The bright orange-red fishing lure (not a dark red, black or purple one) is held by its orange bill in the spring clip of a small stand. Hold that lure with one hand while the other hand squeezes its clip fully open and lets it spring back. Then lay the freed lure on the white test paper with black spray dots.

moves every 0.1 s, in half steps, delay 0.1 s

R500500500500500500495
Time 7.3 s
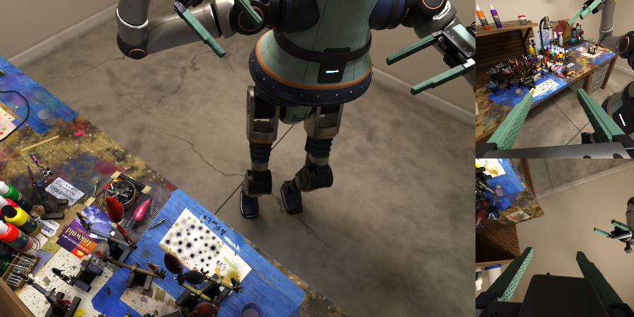C556 R504589374569546444572468562080e439628422 L588608375413539472468498595080e679641413

R496506496499500501500
R489514492497500506494
R479530485495498511500
R467544476489496517495
R456558465486496523500
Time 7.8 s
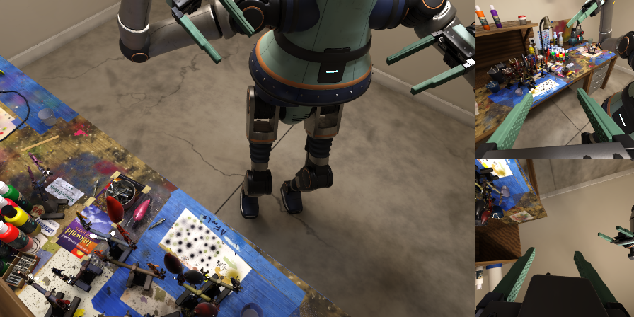C556 R500593371567548443573474564067e440630422 L588608375413539472468498595080e679641413

R446570458483496529495
R440576456482496530500
R438578454481496531495
R438578454481496531500
R438578454482496533496
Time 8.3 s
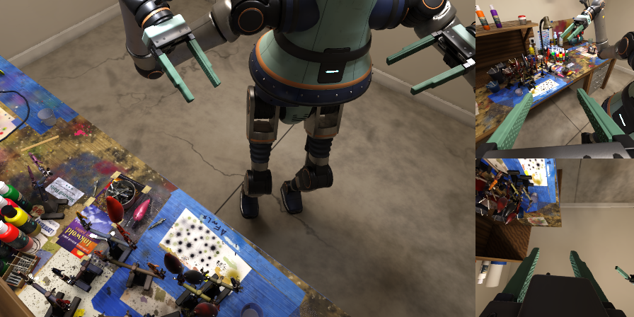C556 R485613359556554437573504569056e445645424 L588608375413539472468498595080e679641413

R438576454482496533500e522538524
R437576456484496534497
R434576459486498534500
R434576461489500534496
R429576464493502535500
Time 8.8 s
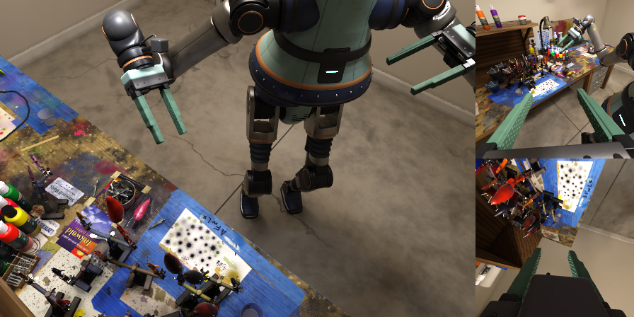C556 R468634347541559431564535568045e452656429 L588608375413539472468498595080e679641413

R426576467496504535497
R426576470499506535500
R425576471499506535496
R423574470499506535500
R423574470501506537500
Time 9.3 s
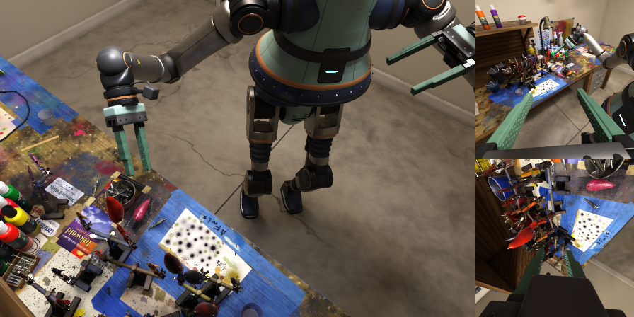C556 R448655339518567428552556565038e454659435 L588608375413539472468498595080e679641413

R426572470499506535500
R426572470499506535500
R433572469502506530500
R444568468503506525500e505504486
R458560468505506518500
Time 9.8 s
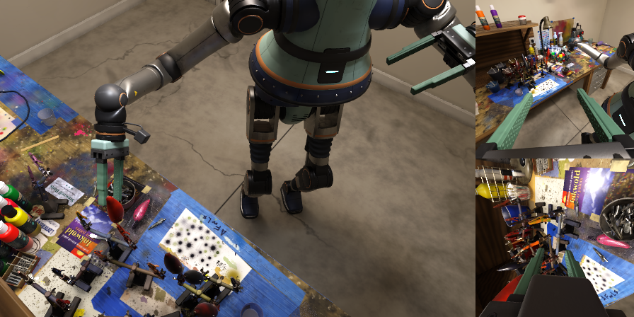C556 R429675330494570429535568564038e454660436 L588608375413539472468498595080e679641413

R474552472506508511500
R483538478504506507500
R493526485503504503500
R497512492
R500504497
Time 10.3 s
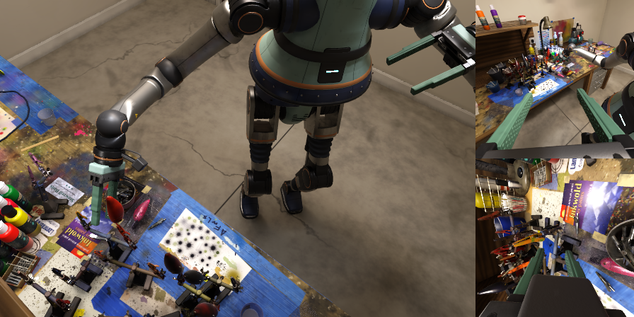C556 R423686325485572432533568565038e455660431 L588608375413539472468498595080e679641413

hold
R500500500
R500500500500500500495
R499504496
R497508492500500500494
R494516486
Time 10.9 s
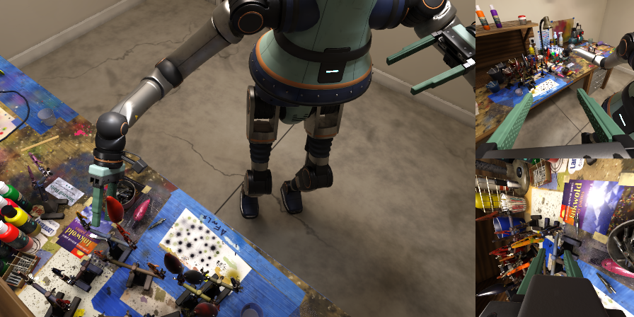C556 R423687324485572432533568565030e455660431 L588608375413539472468498595080e679641413

R491526478
R488534475
R488534472
R490528476
R493518485
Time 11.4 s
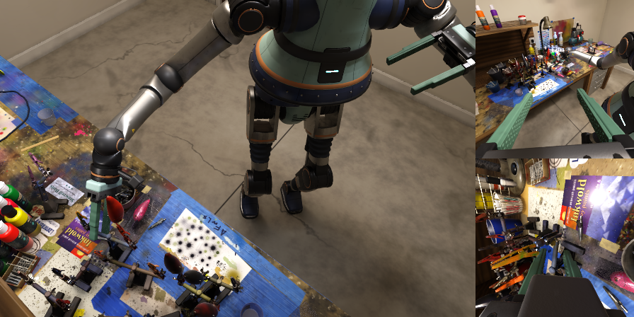C556 R420694318485572432533568565030e456660425 L588608375413539472468498595080e679641413

R497510492
hold
R500502500
R500502500500500500470
hold
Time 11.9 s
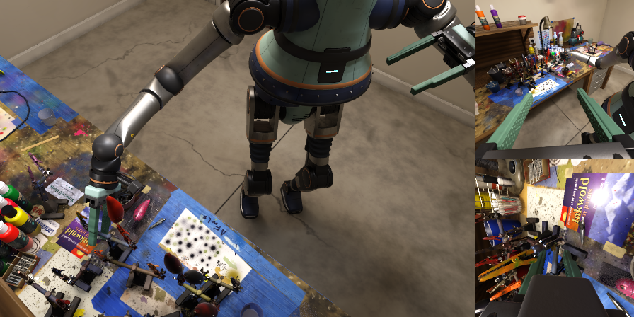C556 R420696316485572432533568565030e456660423 L588608375413539472468498595080e679641413

R500500500
hold
hold
hold
hold
R500492500
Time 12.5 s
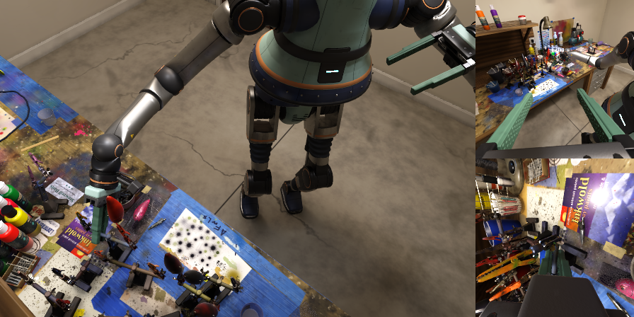C556 R420696316485572432533568565008e456660422 L588608375413539472468498595080e679641413

R500480500
R500468500e496498499
R500466500
R500474500
hold
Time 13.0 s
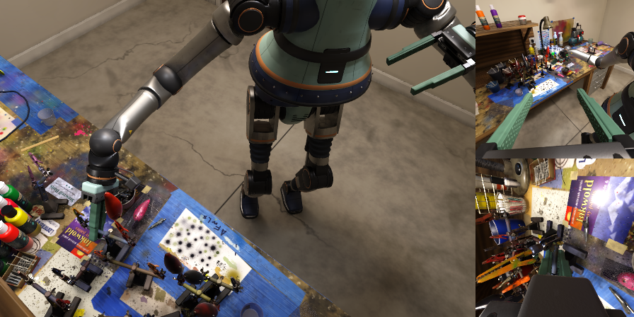C556 R419691316484572433533568566008e455659422 L588608375413539472468498595080e679641413

R501496501
hold
hold
R503498500
R511494505499498499500
R523490511499494499500
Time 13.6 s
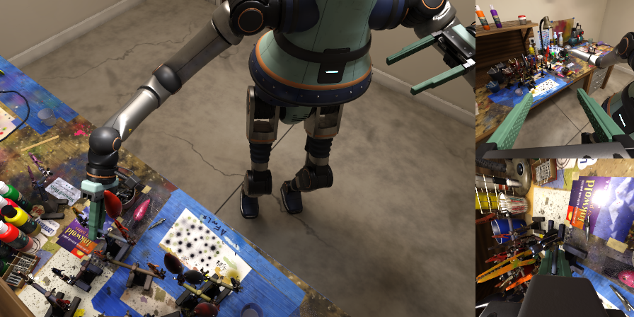C556 R420690316485572432533568565008e455659423 L588608375413539472468498595080e679641412

R543484519499488499500
R563480527500482500500
R580478530500476500500e506510537
R591478527501474499500e509510531
R601482520500472497500e507508524
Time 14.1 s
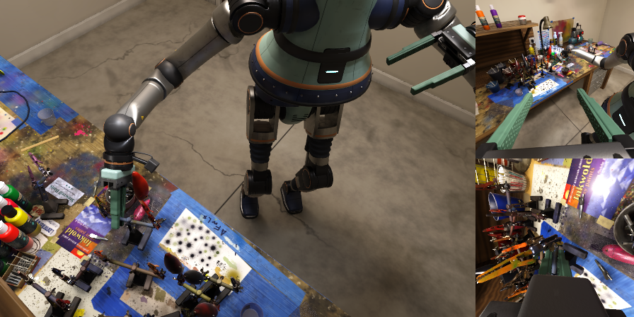C556 R435686322495572431522568570008e455660430 L588608375413539472468498595080e679641413

R606490511499472499500e507508515
R606496500499472499500e506506503
R606498491500470500500e505504489
R604502481500470500500e505504474
R601504473499472499500e507504465
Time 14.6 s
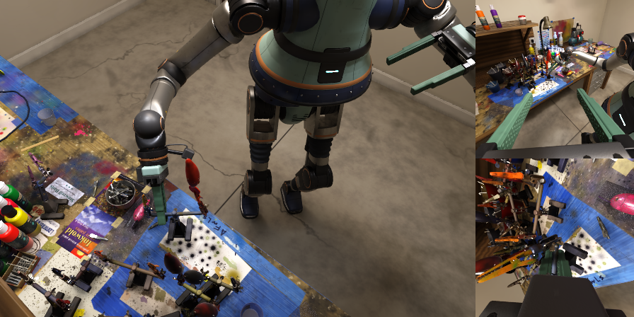C556 R463684323513572432503568573008e457662433 L588608375413539472468498595080e679641413

R598506462499474499500e511504452
R593506456499476499500e515504442
R593508453500476497500e520506436
R591510452500476497500e527508435
R584512456499478499500e533508440
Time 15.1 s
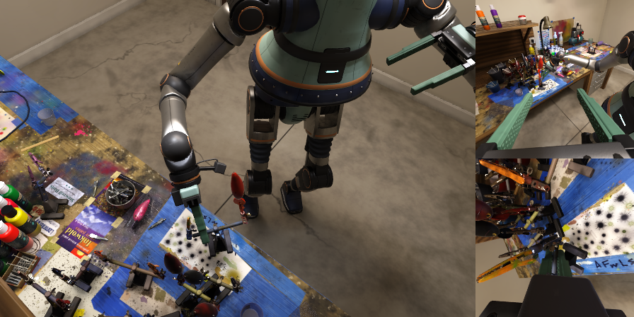C556 R489687312529572437486568572008e461664420 L588608375413539472468498595080e679641413

R572518464500480500500e535508450
R553524471500486500500e531508463
R538528478499492499500
R521528487499496499500
R508524494 L499500499500500500493
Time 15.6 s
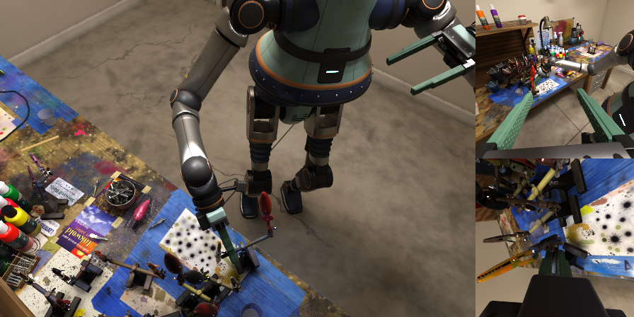C556 R505694304537572442477568569008e469666408 L588608375413539472468498595080e679641413

R501514499 L493506493
R501508501500500500522 L486516486500498497490
R499504501 L474530475499496496500
L461540462498494493492
R496496507 L451552450500492492500
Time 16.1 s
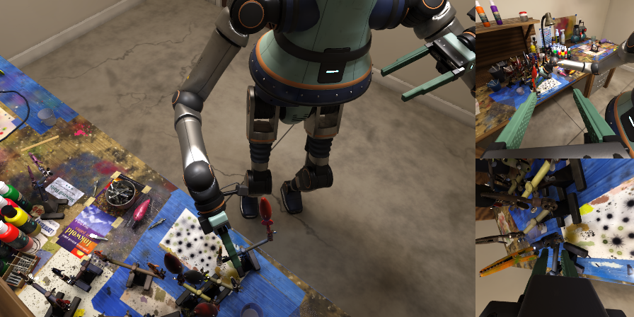C556 R505696304537572441476568569027e470667408 L584613371414541470466499594062e677642411

R492488514501500499503 L444560443498490490493
R486476526500498503500 L441564440498490490500
R482468536499496507504 L440564439498490490493
R487460543495490514500 L440562439498490490500
R495454545490482521504 L441562440497490489493
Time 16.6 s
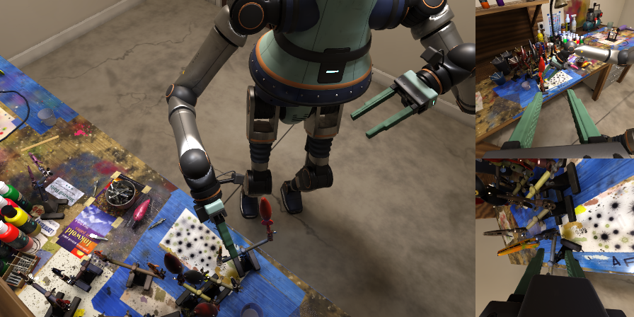C556 R502691310536573442472568568037e466665412 L568629355421549463459503591044e666646402

R506450542486474531500e468478519 L442564439497490489500
R518450539482468538504e472476509 L441566437498488490497
R522450535479466544500e472472503 L442564439498490490500
R523450536480464547504 L442562442497490492500
R525450535480464547500 L445558447498492493500
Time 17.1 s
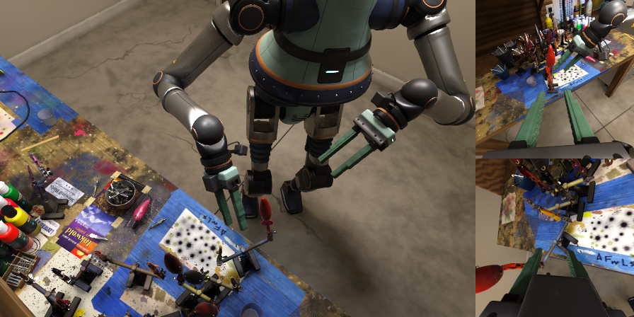C556 R505677321527574438435561545048e457659416 L553647338430556455452509587034e651649395

R526450534479464544500 L450556454500494494500
R527448529479466541500 L453552460
R527448524479470539500 L454550464
R527448512479476533500 L457548467
R527448501481482526500e511494466 L457546470
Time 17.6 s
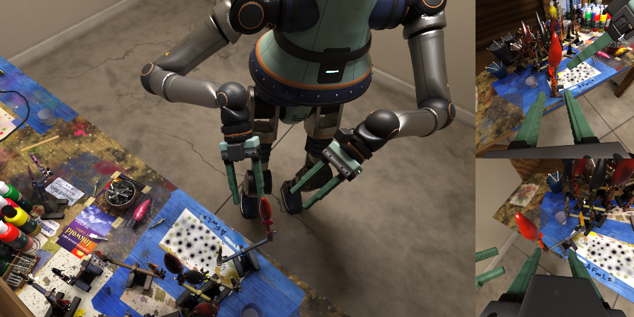C556 R512663328518570431407534511049e451649412 L540661327433558453449511585034e637652391

R525452491483488517500e522504463 L461540474
R524458487487494510500e521504464 L469532478
R518470487492496506500 L479524485
R511482491494498503500 L487516490
R504492496 L494508494
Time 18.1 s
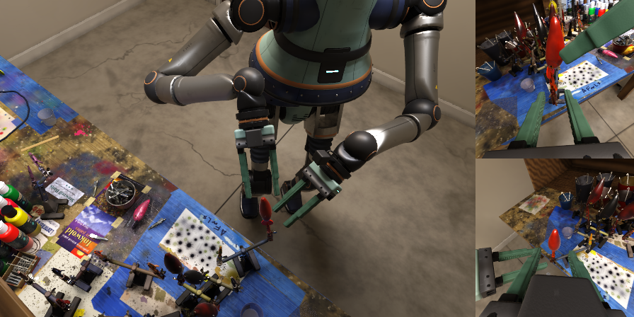C556 R518652326515563424403522499049e455649404 L531670321433558453449511585034e628652391

hold
L500500500500498500500
hold
hold
R500504494500500500497 L499502499
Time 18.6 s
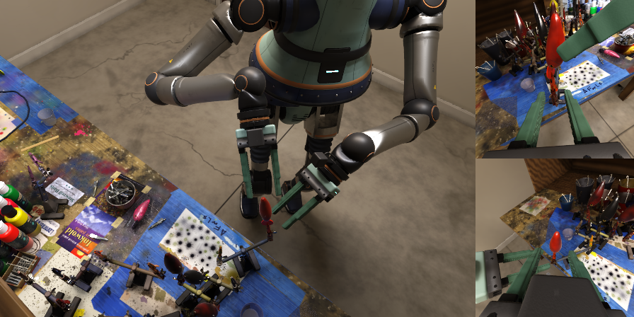C556 R518652326515563424403523499049e455649403 L531671321434558452448511585034e626652391

R501508487500500500495 L494504494
R504514479 L490510490500502500500
R504520473501502501500 L484514488501502501497
R504522470 L483520483
R504520470500502503500 L480522481
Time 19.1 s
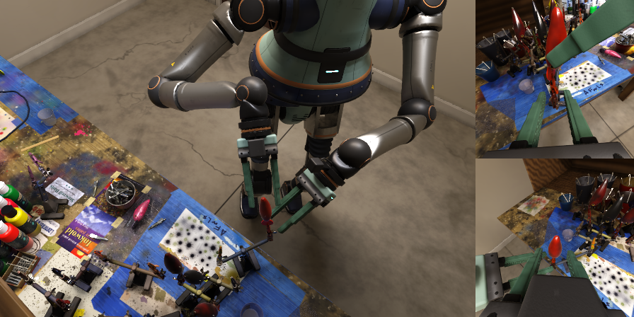C556 R519655321514564424402522500044e457650401 L528674318433558453449510586031e624652390

R502516477 L480520483499502501500
R503510486 L483518486
R500506494 L490514490501500501500
L491508494
hold
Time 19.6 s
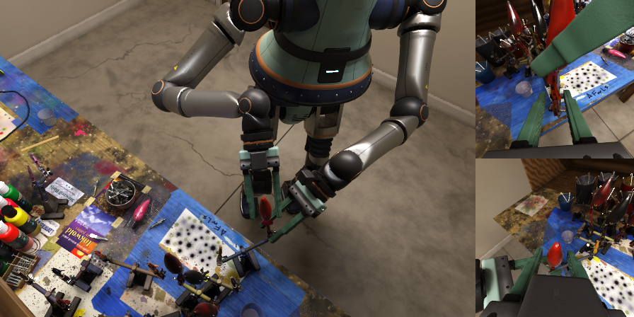C556 R519658316513564424402521501044e460652399 L524678315432557454450509586031e618651390

R500500500 L499500499
R500500500500500500475
L500500500
hold
hold
hold
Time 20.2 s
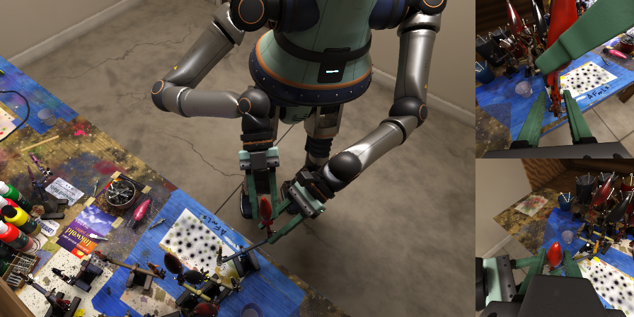C556 R519658316513564424402521501026e460652400 L524678314432557454450509586031e617650390

hold
hold
R500500500500500500494
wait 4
L500500500500502500469
hold
hold
hold
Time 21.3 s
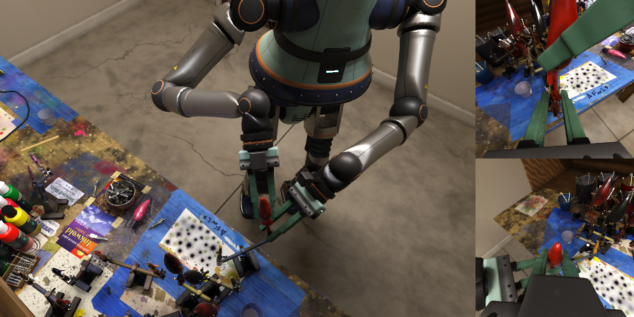C556 R519658316513563424402521501023e460652400 L524679314432557455451509586017e617650390

hold
hold
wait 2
R500496500
R499492501
R497484500
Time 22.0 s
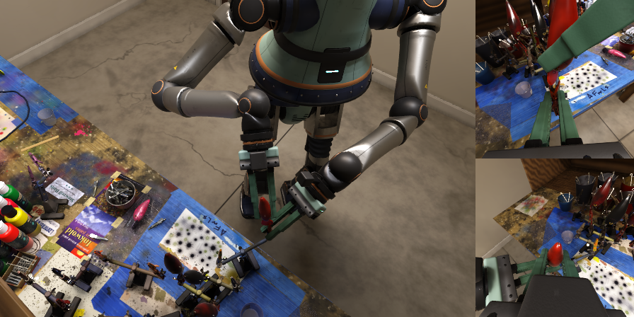C556 R519658316513564424402521501023e460652399 L524678314432557455451510586010e617650390

R494478500501502499500
R489478500501506493500e500498497
R480482500503514483500e494504509 L500500500500500500524
R472496500504524470500e493510521
R463508501506532459500e492518534
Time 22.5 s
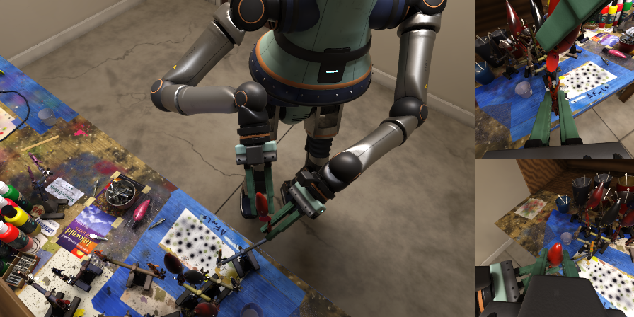C556 R517653317513564424404527506023e459651399 L524678314432557455451510586010e617650390

R458522504508538452500e497530547
R453530502509544445500e504538554
R452534504509546442500e511542555 L506496503
R452536504509546442500e518544553 L511490508
R453536502509546442500e528546549 L524482515
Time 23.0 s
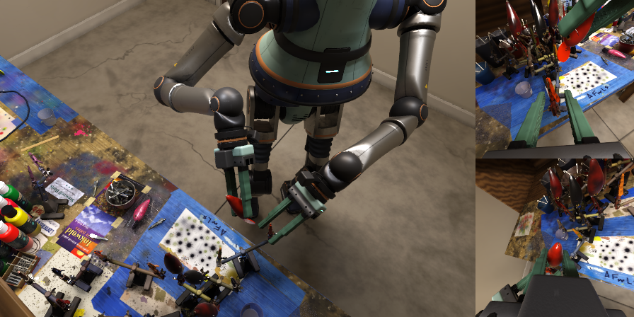C556 R505659317515563424434564540023e459659411 L524678315432557455451510586034e618650390

R455536501510548443500e536546543 L534472522
R459538502510546443500e543544536 L546460530
R462540502510546443500e547542532 L554450536
R469544500512544442500e551540525 L560442539
R473546499515544442500e554536516 L564440540
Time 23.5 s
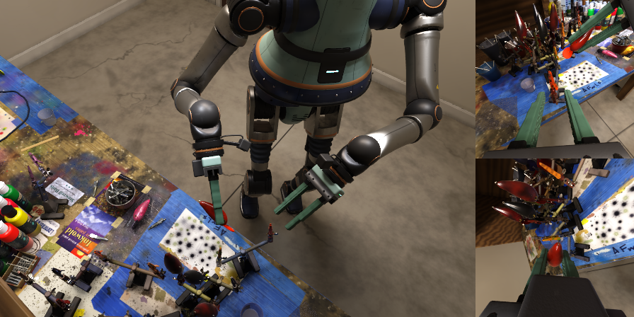C556 R494669318516562423497578562023e469671423 L534669321432557454450510586034e630652391

R476548499515544442500e555532512 L559444537
R476548499515544442500e555528509 L549452533
R476548499513544443500e555524506 L534466522
R476548499515544442500e554520502 L523478514
R476548499513542443500e549516498 L511490505
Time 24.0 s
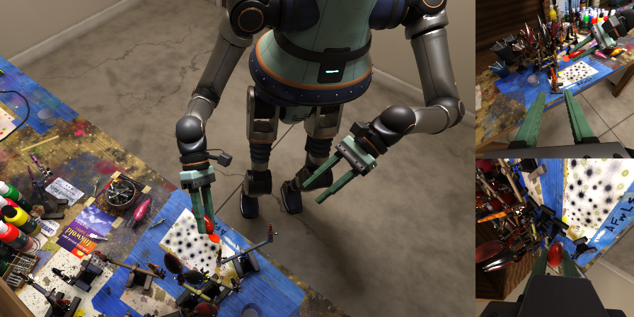C556 R487683318518563424561553559023e483679426 L548656331432557454450510586034e644651393

R476548499513542443500e549514495 L503496503
R479548499512538450500
R484550499511532460500
R489552500507522473500
R493552499504512482500
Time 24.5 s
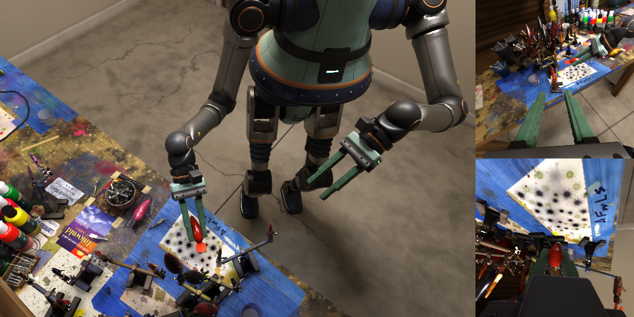C556 R482696318521562425594508533023e495682426 L549654331432557454450510586034e646650393

R497548500503506491500
R500540500
R500530500
R499518501e508502500
R499510501
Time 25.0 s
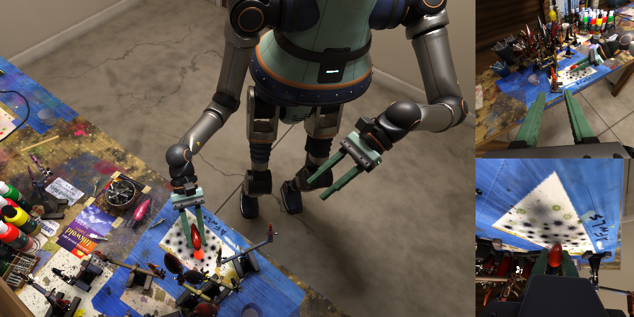C556 R481708318522562425596500528023e498683427 L549655331432557454450510586034e646650393

hold
hold
hold
R501500499500500500490
R501506499
R500510500
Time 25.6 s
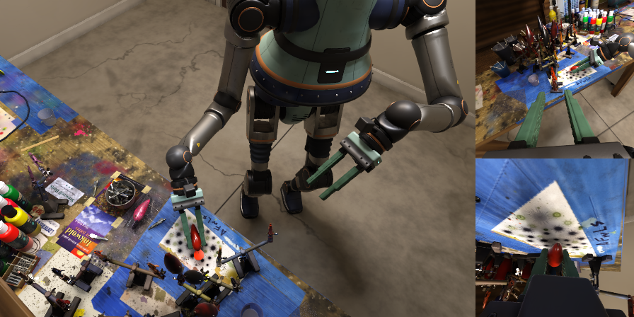C556 R481709318522562425596500528023e499683427 L549655331432557454450510586034e646650393

R500510500
R500510500
R500512500
R500512500
R500500500
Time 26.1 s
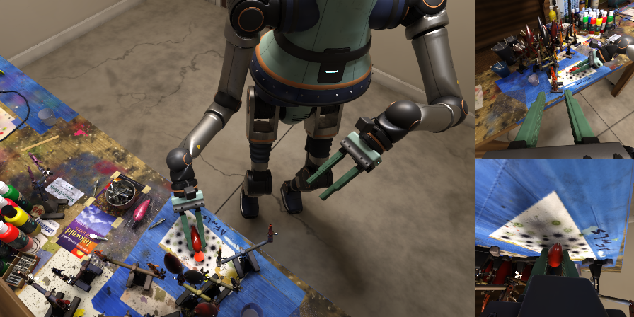C556 R481712318522562425596500528023e499683427 L549655331432557454450510586034e646650393

hold
hold
hold
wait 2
R500500500500500500521
hold
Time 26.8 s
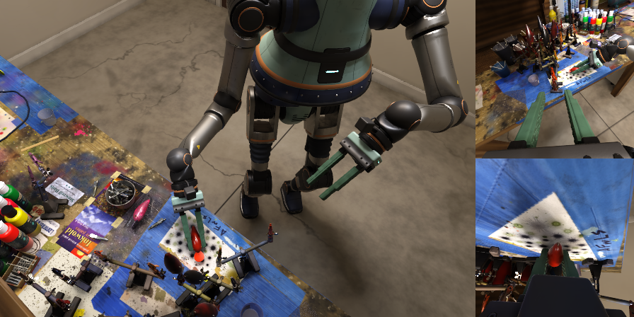C556 R481712318522562425596500528023e499683427 L549655331432557454450509586034e646650393

hold
hold
hold
R499490504499496504500
R499478510497490509500
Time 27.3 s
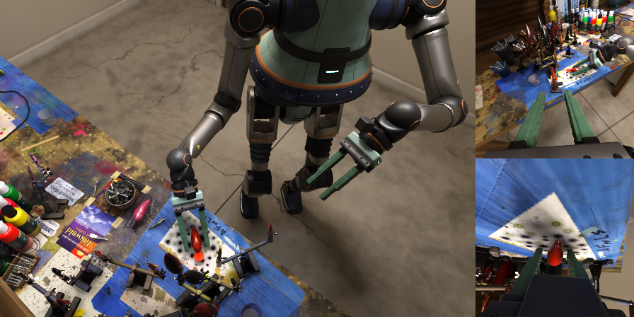C556 R481712318522562425596500528044e499683427 L549655331432557454450510586034e646650393

R502462513495480517500
R509448511492468526496
R518448504489456537500
R530456492485446547500e449486492
R538462484484438551500e449482481
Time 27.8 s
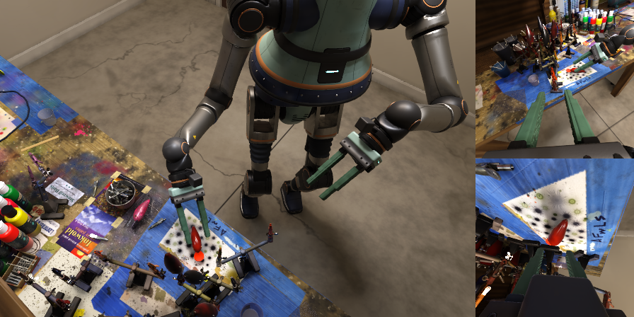C556 R482701320527562426585521548040e490681429 L549654331432557454450510586034e646650393

R541466481482436553497e446476473
R541468481482436553500e447472468
R541468481482438553500e450470463
R539468480482438553500e454468458
R536470482482440550500e460466455
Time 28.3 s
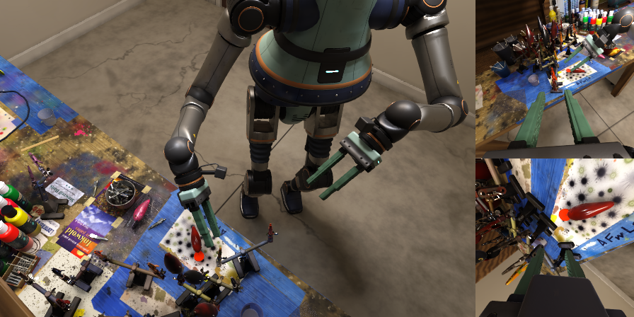C556 R493691315536567435526560576037e476675422 L549654331432557454450510586034e646650393

R528476485486452540500e473470462
R520484491492466528500e483480472
R510492496495482514500
R504496499499494504500
hold
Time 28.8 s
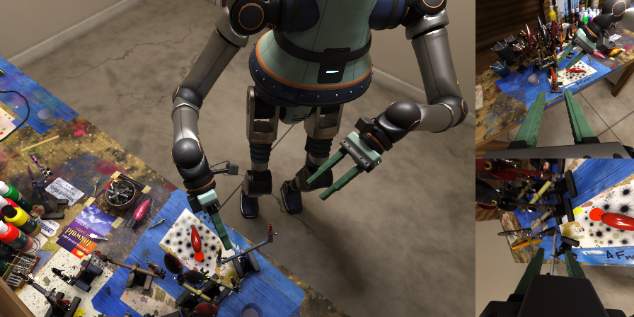C556 R499686312538572442476568569037e469669413 L549655331432557454450509586034e646651393

hold
R501506496500500500497
R503510491500500500494
R508516486
R511522480499500499500
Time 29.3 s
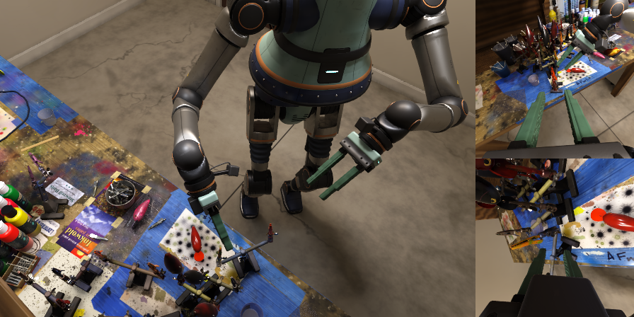C556 R500687311538573442475568569031e470668412 L549655331432557454450510586034e646650393

R514530474
R515534473
R514530474501500499500
R512526479
R510518484500498500500
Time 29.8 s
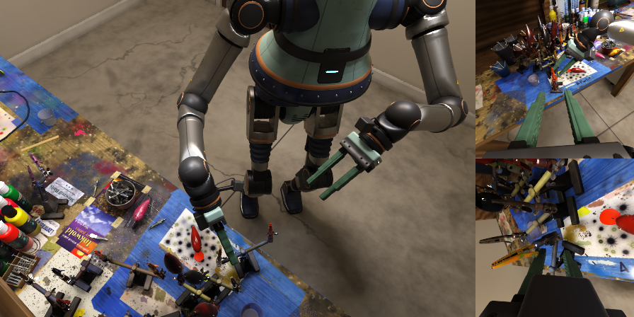C556 R503695305538572442476568569031e474669408 L549655331432557454450510586034e646650393

R504512490
hold
R501502499
R500500500500500500469
R500500500
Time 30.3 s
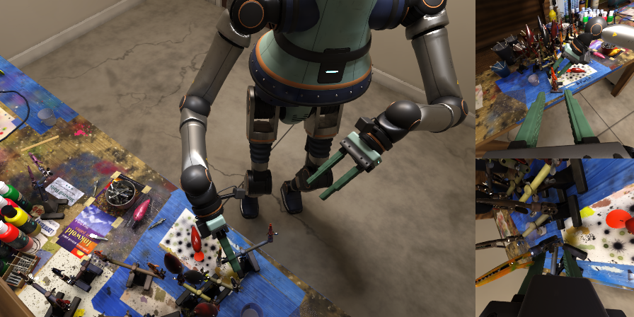C556 R505698302539572443475568569031e476669406 L549655331432557454450510586034e646650393

hold
hold
hold
hold
R500498500
R500490500
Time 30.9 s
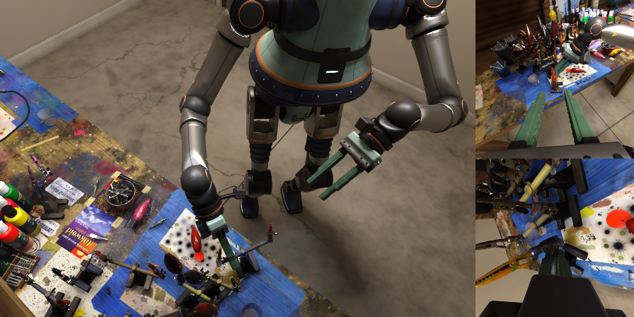C556 R505697302539572443475568569008e476669406 L549655331432557454450509586034e646650393

R500478500
R500470500e501498496
R500472500
R501482501
R500492500
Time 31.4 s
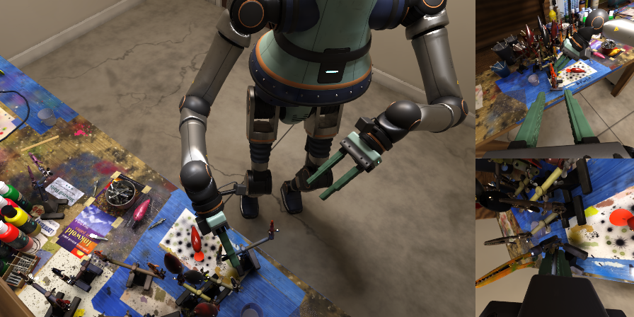C556 R505692302539572443475568569008e475669405 L549655331432557454450509586034e646650393

hold
hold
R496492504
R487484510499502499500
R473480519499504499500
R462478527501508499500
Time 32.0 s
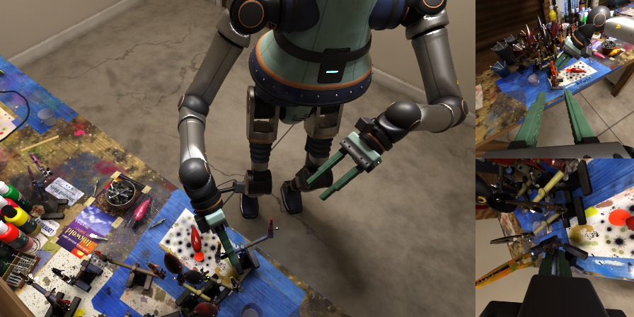C556 R503691303539572442476568569008e474668406 L549655331432557454450509586034e646650393

R447478535501514499500
R430482541500518500500e472500549
R419490547500522500500e475502557
R413494547501526499500e478502560
R412496545501526499500e483500558
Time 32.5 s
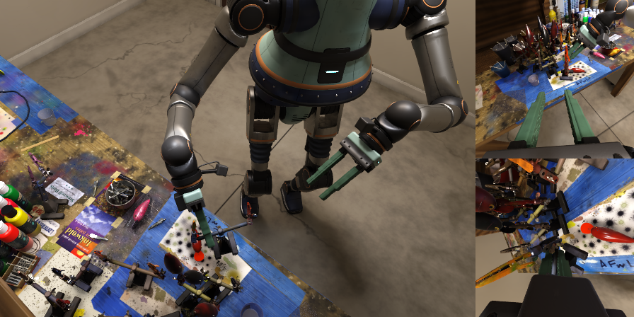C556 R488686313531572438485568572008e467668417 L549655331432557454450509586034e646650393

R412496542500526500500e488500553
R409496537500528500500e492500545
R407498530500528500500
R403498520500528500500
R400500511500528500500
